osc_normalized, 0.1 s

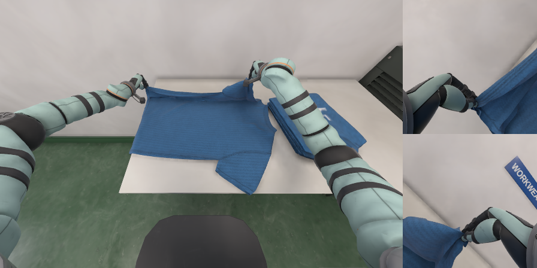R 699 -219 182, 45 -2 -89, 89 -4 45, 0, tips 13 34 106, 18 43 106, 3 40 106. L 766 285 96, 60 -10 -79, -78 13 -61, 0, tips 12 -35 104, 18 -41 105, 3 -39 105. Base. Head 0 45. Camera 162 0 518, 58 0 -82, 0 -100 0

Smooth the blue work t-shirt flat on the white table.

[-0.073, 0.001, -0.040, -0.004, 0.019, 0.001, 1.00, 0.000, 0.000, 0.000, 0.000, 0.000, 0.000, 0.000, 0.000, 0.000, -0.028, -0.002, -0.006, 0.000, 0.019, -0.001, 1.00, 0.000, 0.000, 0.000, 0.000, 0.000, 0.000, 0.000, 0.000, 0.000, 0.000, 0.000, 0.000, 0.000, 0.000]
